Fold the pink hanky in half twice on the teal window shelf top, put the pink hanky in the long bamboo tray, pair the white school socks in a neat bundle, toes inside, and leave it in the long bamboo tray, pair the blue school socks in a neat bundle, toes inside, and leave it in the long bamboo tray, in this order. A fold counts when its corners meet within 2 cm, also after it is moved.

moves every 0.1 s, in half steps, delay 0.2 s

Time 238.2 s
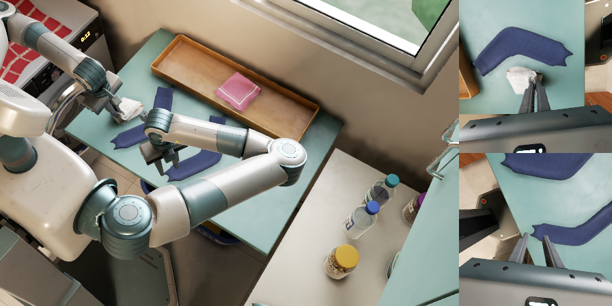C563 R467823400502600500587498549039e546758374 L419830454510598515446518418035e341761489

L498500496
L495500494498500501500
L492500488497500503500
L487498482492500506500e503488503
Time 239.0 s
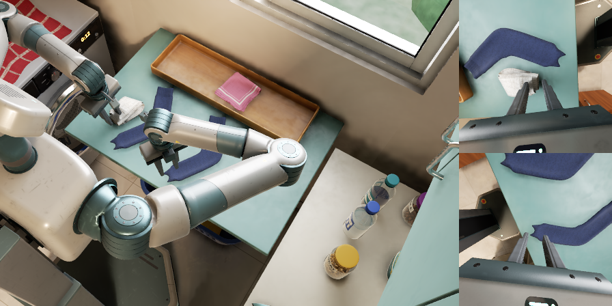C563 R467823400502600500587498549039e546758374 L417830451507599510444512418036e341760489

L492472486486500508500
L497480493
L498488496
hold
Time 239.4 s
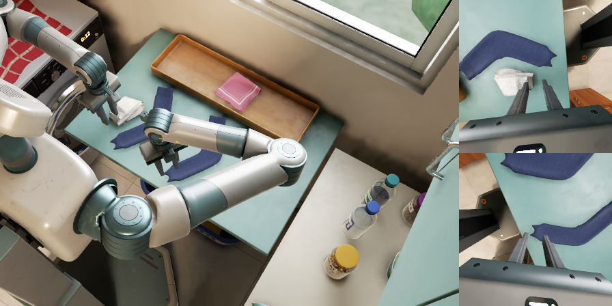C563 R467823400502600500587498549039e546758374 L415826448501600501444502417036e341757490

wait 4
L499500498
L497500499
hold
hold
hold
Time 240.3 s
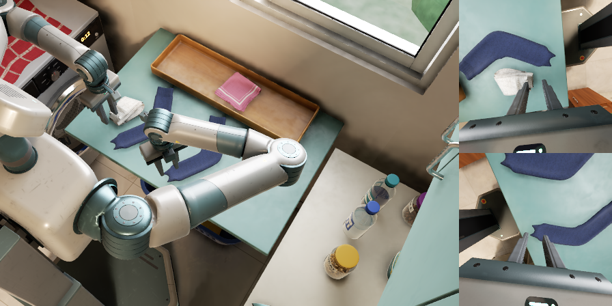C563 R467823400502600500587498549039e546758374 L415825448501600500444501417036e342756490

hold
L504484505500472500515
L509470511500442500526
L516470521500418500500
L520482526500408500512
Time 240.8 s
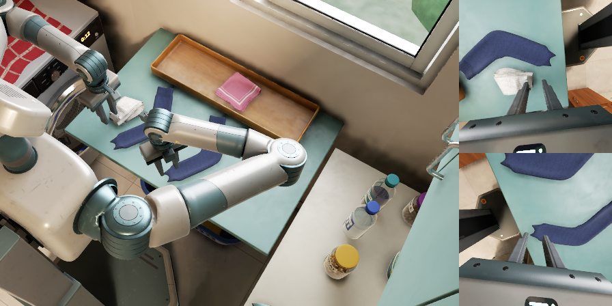C563 R467823400502600500587498549039e546758374 L415825448501600500446500416044e341756490

L521494528500406500500
L522500530500404500511
L521502528500404500500
L522502530500404500512
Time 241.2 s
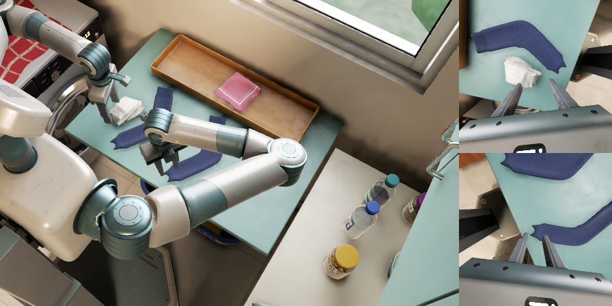C563 R467823400502600500587498549039e546758374 L418821453500600500496500400084e342756490

L522502530500406500500e506510499
L522502530500406500511e506510499
L522502530500404500500e506510499
L521502528500410500500e511508500
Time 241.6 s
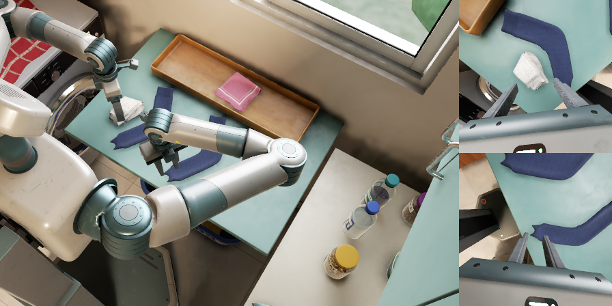C563 R467823400502600500587498549039e546758374 L421822457500600500541500409097e343758490

L514502520500434500500e508508499
L507500510502462499500
hold
hold
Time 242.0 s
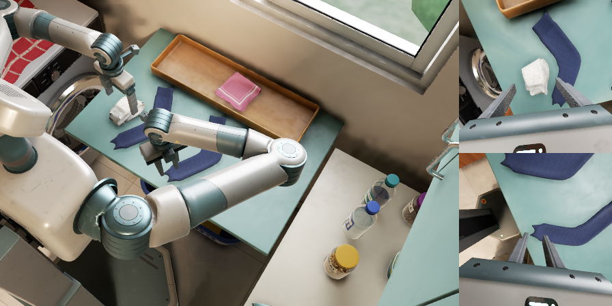C563 R467823400502600500587498549039e546758374 L425823462500600500579500438108e345759489

hold
hold
L500508496
L499520492
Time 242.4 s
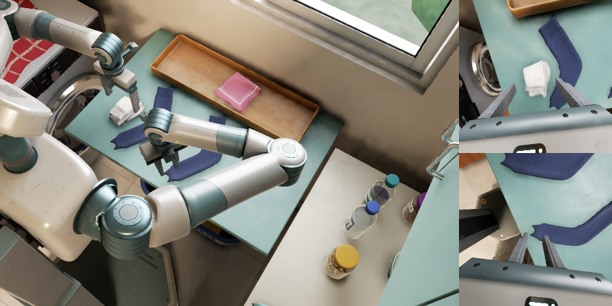C563 R467823400502600500587498549039e546758374 L425823462500600500583500444108e345760489

L499540487
L498554486
L499564487
L500562489
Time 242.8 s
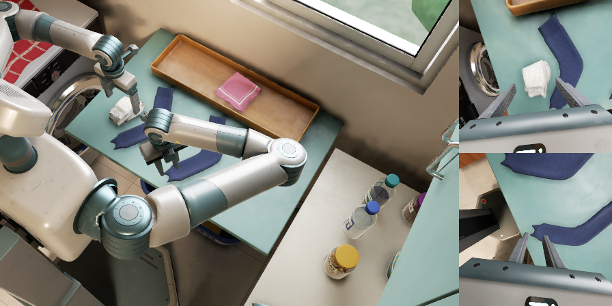C563 R467823400502600500587498549039e546758374 L425826461500600500583500444108e345763489

L499552494
L500536496
L499522498
hold
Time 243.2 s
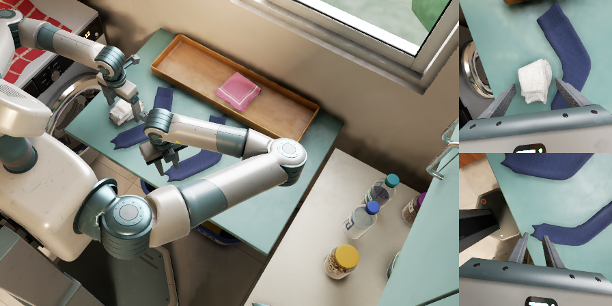C563 R467823400502600500587498549039e546758374 L425835460500600500583500444108e345767487

L499502498
L499500498500500500480
hold
hold
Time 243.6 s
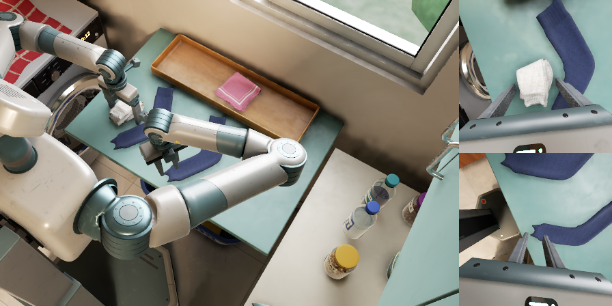C563 R467823400502600500587498549039e546758374 L425838460500600500583500444107e345769487

hold
L499500498500500500479
hold
hold
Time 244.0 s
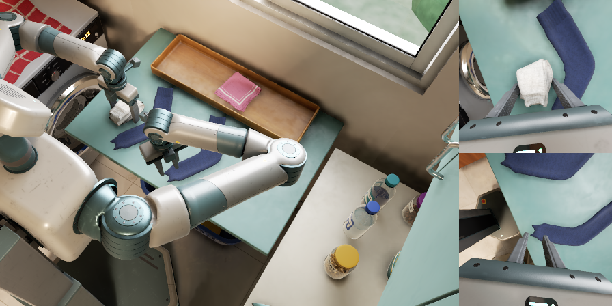C563 R467823400502600500587498549039e546758374 L425838460500600500583500444073e345769487

hold
L499500498500500500490
L499500498500500500490
L499500498500500500490
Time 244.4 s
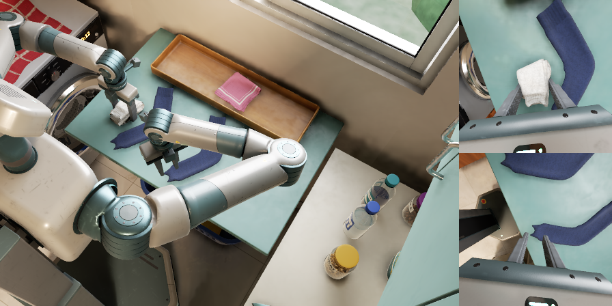C563 R467823400502600500587498549039e546758374 L425838460500600500583500444057e345769487

hold
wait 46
L499500498500500500490
L499500498500500500490
L499500498500500500490
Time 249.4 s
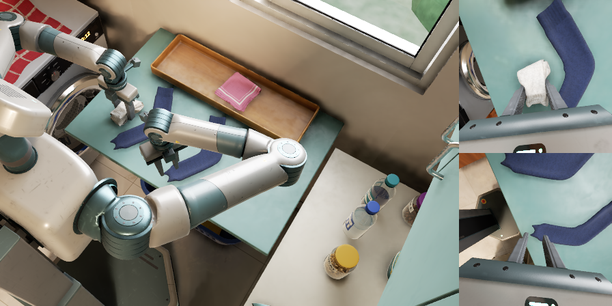C563 R467823400502600500587498549039e546758374 L425838460500600500583500444047e345769487

L499500498500500500490
hold
L499500498500500500497
hold
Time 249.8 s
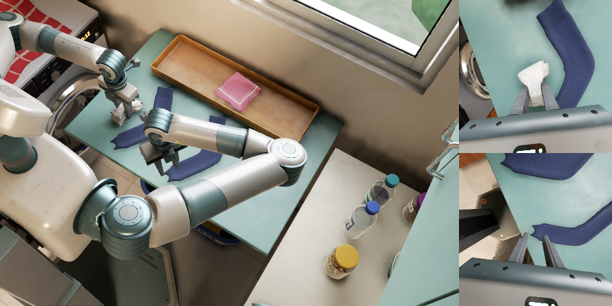C563 R467823400502600500587498549039e546758374 L425838460500600500583500444028e345769487

hold
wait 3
L499500498500500500503
hold
L499500498500500500497
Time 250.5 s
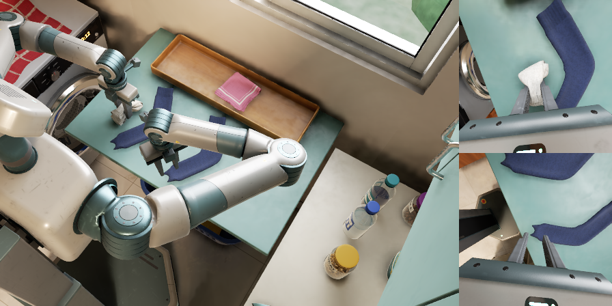C563 R467823400502600500587498549039e546758374 L425838460500600500583500444028e345769487

hold
L499500498500500500490
hold
L499500498500500500509
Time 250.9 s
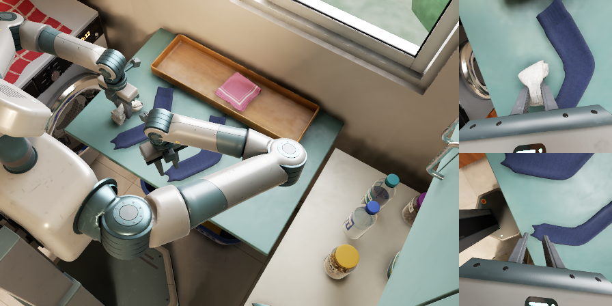C563 R467823400502600500587498549039e546758374 L425838460500600500583500444018e345769487

hold
hold
hold
L499490498
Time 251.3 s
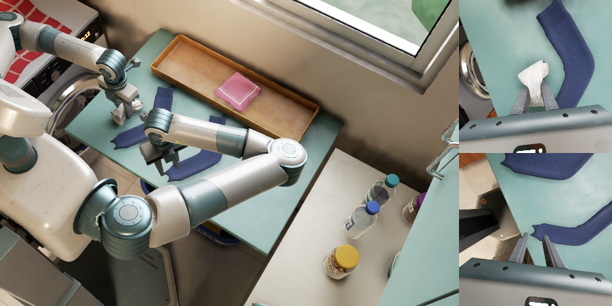C563 R467823400502600500587498549039e546758374 L425838460500600500583500444027e345769487

L500476500
L505452506
L513432514
L524420529
L533418540
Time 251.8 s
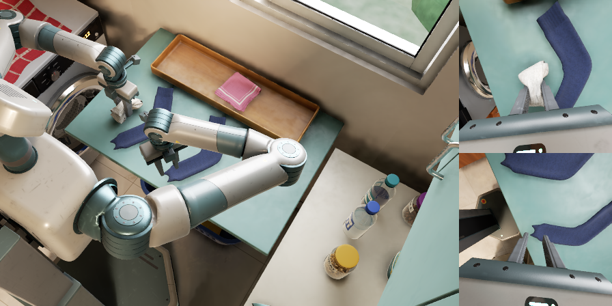C563 R467823400502600500587498549039e546758374 L425834461500600500583500444027e345767487

L534430542e528454514
L529446535e525462511
L519466522
hold
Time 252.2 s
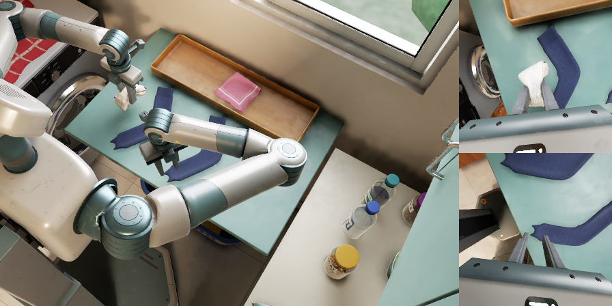C563 R467823400502600500587498549039e546758374 L431821467500600500583500444027e349759490

hold
hold
hold
hold
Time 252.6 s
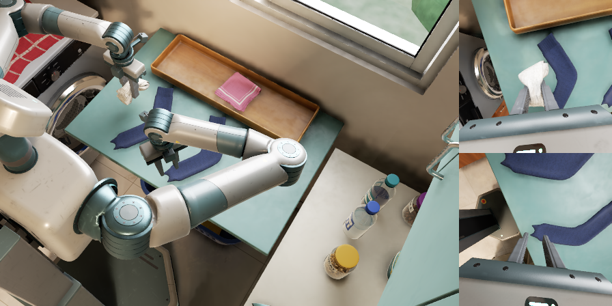C563 R467823400502600500587498549039e546758374 L432819469500600500583500444027e350757490

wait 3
L509498509502500499500
L520498524
L541498547503498497500
L560496570503498497500
L575496589505496496500
L583494601507496497500
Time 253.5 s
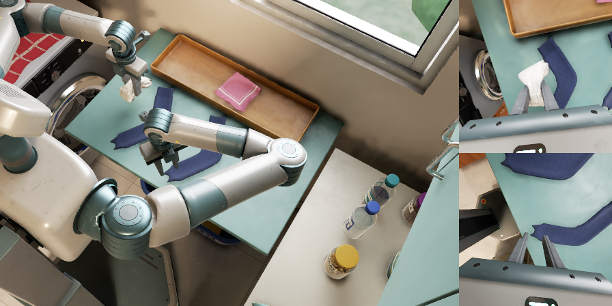C563 R467823400502600500587498549039e546758374 L435819472500600501583500444027e352757490

L588494607507496497500
L589494609507496497500e580480497
L590494608506498495500
L588498607508498494500
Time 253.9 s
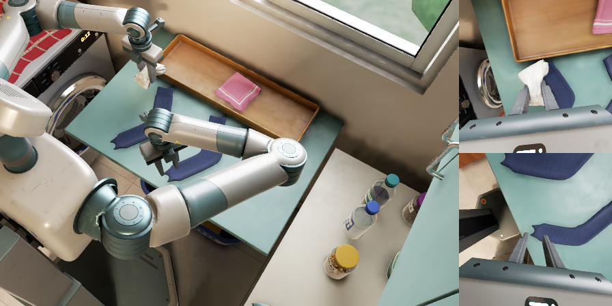C563 R467823400502600500587498549039e546758374 L449819489502600503584500446027e364755490

L583508601508498494500
L574524592
L559546572505498498500
L542562554
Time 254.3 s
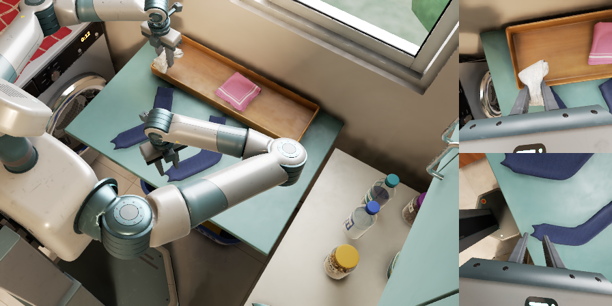C563 R467823400502600500587498549039e546758374 L461819504504600505585500447027e374753489

L525570531
L511568515
L504554505
L500540500502500499540
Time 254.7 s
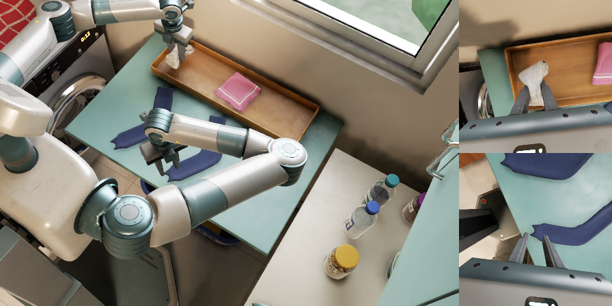C563 R467823400502600500587498549039e546758375 L470829514504600507585500447027e385758485

L500522500502500499540
L499512498502500499540
L499504498500500500535
hold
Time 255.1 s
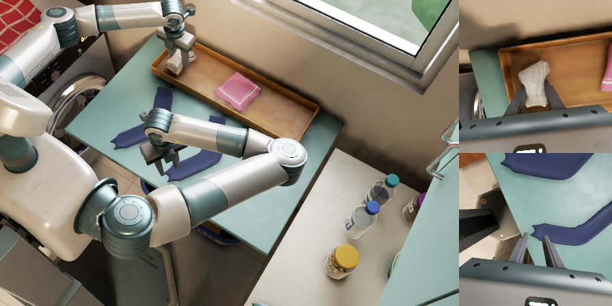C563 R467823400502600500587498549039e546758374 L470835515505600507585500447067e385761485

hold
hold
hold
hold
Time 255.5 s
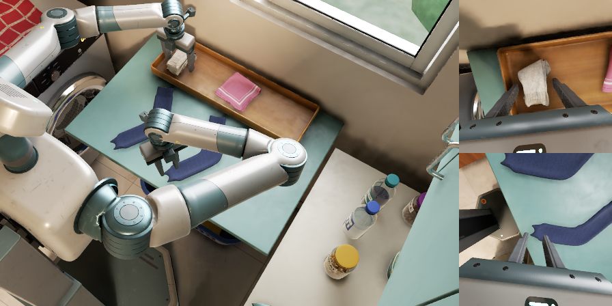C563 R467823400502600500587498549039e546758374 L470836515505600507585500447092e386761484

hold
L497496497
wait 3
L497484499
L499470498e502480504
L500444496
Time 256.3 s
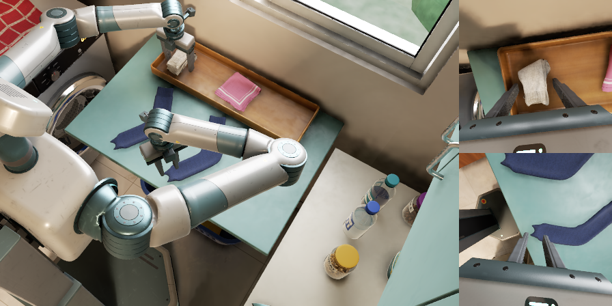C563 R467823400502600500587498549039e546758374 L470835515505600507585500447092e385761485

L502426490500504500492
L513418475500514500500
L525428454498526501481
L540448427497540503500
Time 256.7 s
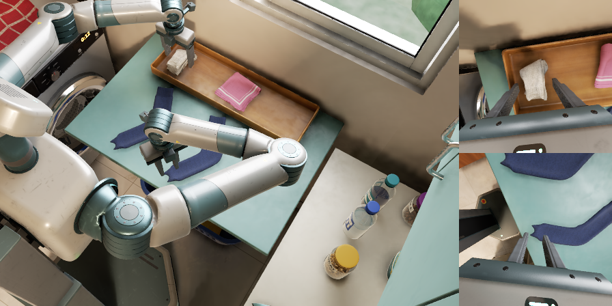C563 R467823400502600500587498549039e546758374 L470827514505600507585500447084e385757486

L553468404497552503488
L563480391497560503500
L568488384497564503487e565492475
L568490379495564504500
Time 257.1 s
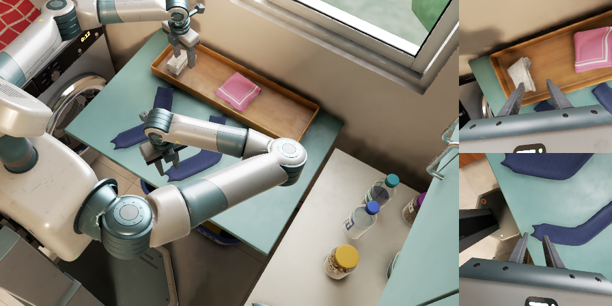C563 R467823400502600500587498549039e546758374 L477819503505600505571500430059e388753486

L568492379495566504487
L568492379495566504500
R497500499 L567494380495566504493
R497506499 L565500385495562504500
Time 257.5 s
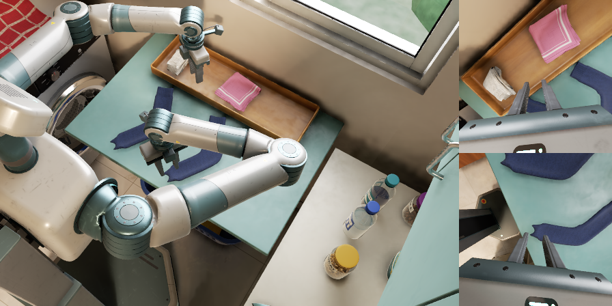C563 R467823400502600500587498549039e546758374 L489818482504600501538500407033e402752480

R497512499 L560510390495558504500
R499522498 L554524401496550502500e568512452
R499530498 L547534415496542502500e562516452
R499530498 L535532436498532501500e546516462
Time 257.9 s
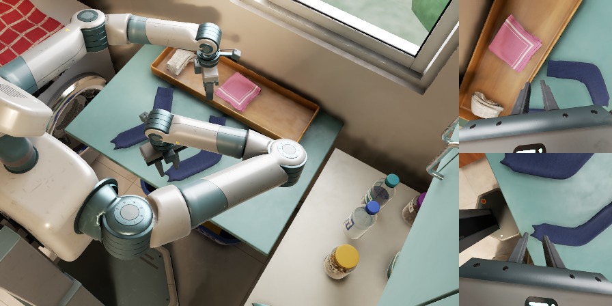C563 R467825400502600500587498549039e545759374 L500819465501600498506498400026e414752473

R497524499 L523526454498522501500e535510471
R497514499 L513516475e520508482
L505506487
hold
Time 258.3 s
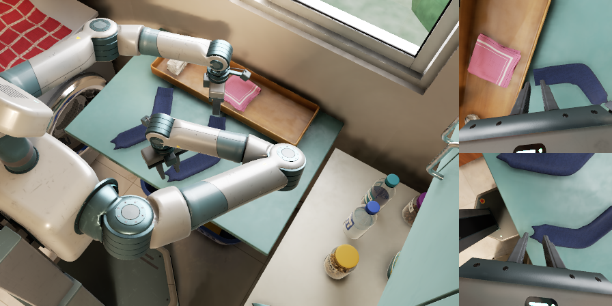C563 R467829400502600500587498549039e545762373 L504824457500600497492497400026e419754468

hold
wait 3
R495498502 L496498500
hold
hold
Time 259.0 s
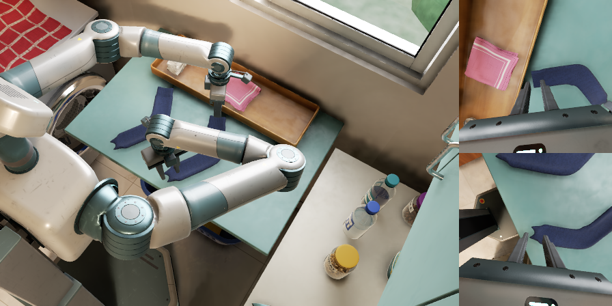C563 R467830400502600500587498549039e545763373 L505825456500600497491497400026e420754467

hold
hold
R497502499 L497504499
R497504499 L496510500
R497510497 L496522500
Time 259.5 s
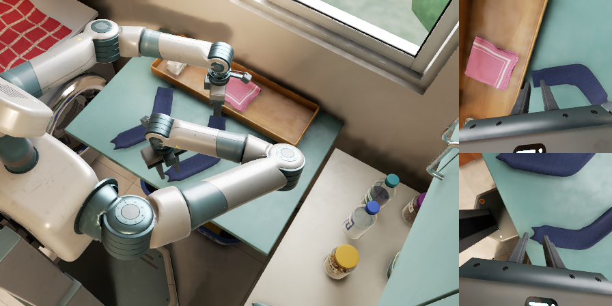C563 R467830400502600500587498549039e545763373 L505825456500600497491497400026e420754468

R497516497 L496532502
R497522497500498500500 L496542502
R497528499 L496548500
R497530499 L496546500
